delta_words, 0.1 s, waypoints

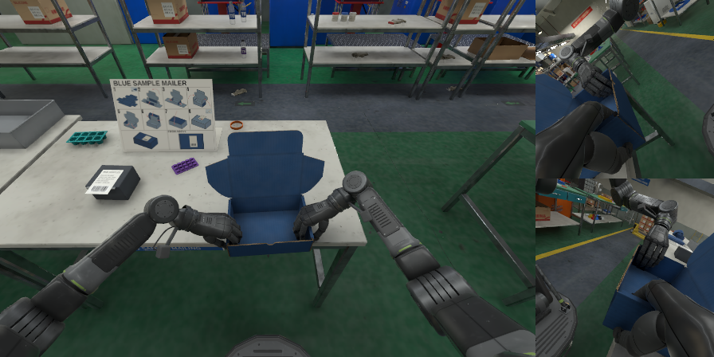R 122 627 338, -17 94 -29, -98 -20 -9, 9, tips 16 34 124, 21 57 125, 4 60 125, -12 58 121, -28 61 109. L -118 619 315, 20 98 0, -98 20 -6, 4, tips 15 -44 121, 21 -63 124, 4 -63 123, -12 -64 121, -27 -67 109. Base. Head 0 46. Camera 1447, 0 72 69, 100 0 0

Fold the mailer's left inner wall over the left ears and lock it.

R down 16 near 7 tipnear 4 tipright 1 close 9t500506499i500499500m500500500r500500500l501500500 L right 7 up 1 away 3 tipnear 3 tipleft 2 close 3t504481491i499508497m501503499r500502499l500502500 B500500500 E498499
